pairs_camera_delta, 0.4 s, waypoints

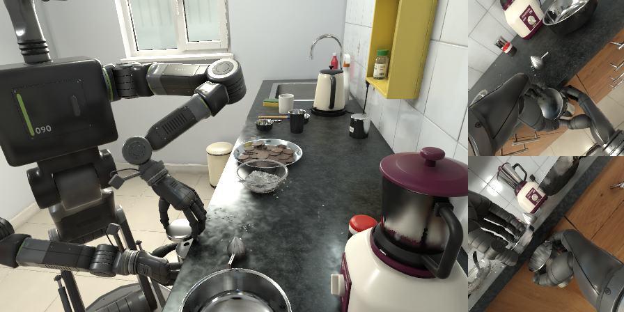R -111 254 790, 84 -20 50, 54 32 -78, 68, tips 16 6 125, 21 88 125, 4 89 125, -12 89 121, -28 89 109. L -133 184 756, 6 91 42, -92 -12 38, 72, tips 15 -2 124, 22 -89 125, 4 -89 125, -13 -82 121, -28 -84 109. Camera 1410, -6 -90 -42

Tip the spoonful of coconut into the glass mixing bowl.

R: position x=+0 y=+0 z=+0 grip=-15 thumb thumb_x=+0 thumb_y=+22 thumb_z=-1 index index_x=+0 index_y=-12 index_z=+0 middle middle_x=+0 middle_y=-6 middle_z=-1 ring ring_x=+0 ring_y=-4 ring_z=+0 little little_x=+0 little_y=+0 little_z=+0 | L: position x=+69 y=-7 z=+2 rotation rx=+0.1 ry=-0.1 rz=+0.0 grip=-15 thumb thumb_x=+1 thumb_y=-31 thumb_z=-2 index index_x=-1 index_y=+18 index_z=-1 middle middle_x=+0 middle_y=+9 middle_z=-1 ring ring_x=+0 ring_y=+3 ring_z=-1
